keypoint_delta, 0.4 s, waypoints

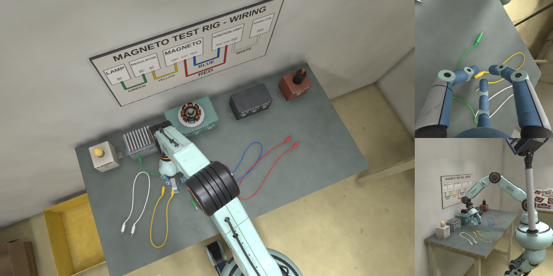R -109 1103 177, 14 81 -57, -81 -23 -53, 23, tips 0 -19 146, 17 9 147, -17 10 147. Base. Camera 2003, 1 95 32, 100 -1 0

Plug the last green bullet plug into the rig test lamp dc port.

R496533499546467485564455470t500500500i500499500m500500500 B500500500
